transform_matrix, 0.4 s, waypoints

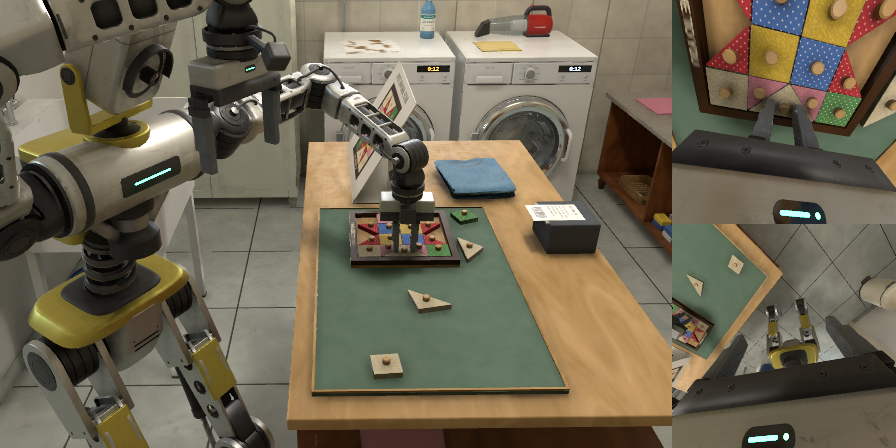R 340 -33 438, 0 0 -100, 0 -100 0, 110. L 322 466 43, 0 0 -100, 84 54 0, 25. Base. Camera 876 -600 743, -50 72 -48, 83 56 -1
right matrix: 1.000 -0.001 0.001 0.340 -0.001 -1.000 0.002 -0.033 0.001 -0.002 -1.000 0.438; gripper: 0.110
left matrix: -0.544 0.839 -0.002 0.322 0.839 0.544 0.002 0.466 0.003 -0.001 -1.000 0.043; gripper: 0.025
base: 0.000 0.000 0.000

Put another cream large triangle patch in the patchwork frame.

right matrix: 1.000 -0.001 0.001 0.340 -0.001 -1.000 0.002 -0.033 0.001 -0.002 -1.000 0.437
left matrix: -0.534 0.846 -0.004 0.359 0.846 0.534 0.003 0.430 0.005 -0.002 -1.000 0.073
